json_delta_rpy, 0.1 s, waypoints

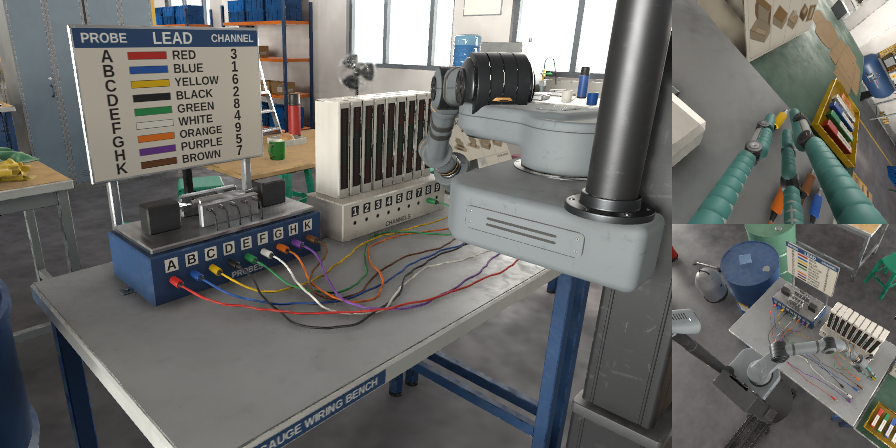R 555 -577 34, 4 -81 -59, 3 -59 81, 27. Base. Camera -257 768 480, 69 -65 -33, -69 -73 0

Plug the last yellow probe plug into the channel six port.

{"arm": {"position": {"x": 1.1, "y": -6.1, "z": -12.5}, "rotation": {"roll": -0.1, "pitch": -0.3, "yaw": 0.0}}, "base": {"forward": -0.9, "left": 0.0, "turn_left": 0.0}}
